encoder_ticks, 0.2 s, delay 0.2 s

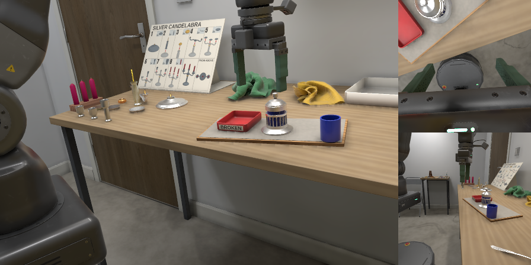R joints 4 35 81 0 64 -4, 565 -102 163, 0 0 -100, 0 -100 0, 110. Torso joints 430. Camera 43 -662 335, 50 80 -33, 81 -57 -12
2095,2451,2965,2046,2778,2002,110,430

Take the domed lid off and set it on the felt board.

2073,2465,2941,2049,2787,2023,110,431
